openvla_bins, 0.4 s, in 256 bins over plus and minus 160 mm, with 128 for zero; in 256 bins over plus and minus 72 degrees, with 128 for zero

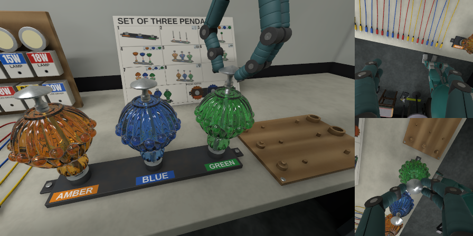R 80 -78 220, 0 85 53, 63 41 -66, 29, tips 0 -24 145, 12 22 146, -12 23 147. L -424 -49 -15, 0 85 53, 93 -20 31, 126, tips 0 75 145, 12 -74 147, -12 -74 147. Base. Head -18 32. Camera 243, 0 -85 -53

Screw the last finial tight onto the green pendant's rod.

128 132 131 128 128 128 28 128 128 128 128 128 128 128 128 128 128 128 128 128 128 128 255 128 128 128 128 128 128 128 128 128 128 128 128 128 128
